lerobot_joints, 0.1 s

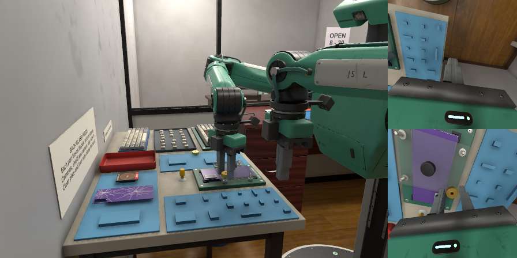R joints 104 12 -101 99 -78 80 -121, 513 48 47, 0 0 -100, -44 90 0, 30. L joints 124 58 -108 125 110 -89 65, 447 258 137, 1 0 -100, -2 100 0, 0. Torso joints 465. Base. Camera 692 735 377, -12 -95 -27, -99 13 -1
{"right_j1.pos": 104.0, "right_j2.pos": 12.3, "right_j3.pos": -101.2, "right_j4.pos": 99.2, "right_j5.pos": -77.9, "right_j6.pos": 79.7, "right_j7.pos": -121.3, "right_grip.pos": 27, "left_j1.pos": 123.7, "left_j2.pos": 58.2, "left_j3.pos": -108.3, "left_j4.pos": 125.2, "left_j5.pos": 109.7, "left_j6.pos": -89.0, "left_j7.pos": 65.3, "left_grip.pos": 0, "t1.pos": 465.2, "forward.pos": 0.0, "left.pos": 0.0, "turn_left.pos": 0.0}

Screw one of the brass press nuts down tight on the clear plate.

{"right_j1.pos": 103.2, "right_j2.pos": 12.4, "right_j3.pos": -100.2, "right_j4.pos": 99.2, "right_j5.pos": -78.5, "right_j6.pos": 80.7, "right_j7.pos": -143.3, "right_grip.pos": 27, "left_j1.pos": 123.8, "left_j2.pos": 58.2, "left_j3.pos": -108.3, "left_j4.pos": 125.1, "left_j5.pos": 109.8, "left_j6.pos": -89.1, "left_j7.pos": 65.3, "left_grip.pos": 0, "t1.pos": 464.4, "forward.pos": 0.2, "left.pos": 0.0, "turn_left.pos": 0.0}
